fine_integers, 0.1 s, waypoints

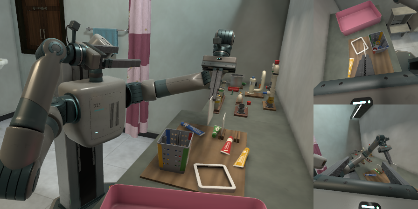R 346 -87 387, 13 99 -7, 96 -15 -23, 128. L 594 132 243, 17 -54 -82, -96 -30 0, 2. Base. Camera 980 -692 486, -59 75 -30, 77 63 4
34599,-8697,38729,-14547,-10014,-11065,12800,59384,13206,24343,21767,-16047,6769,227,0,0,0

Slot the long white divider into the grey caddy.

34567,-8640,38748,-14545,-10019,-11076,12800,56712,4468,25321,21759,-16008,6782,0,25,-26,0
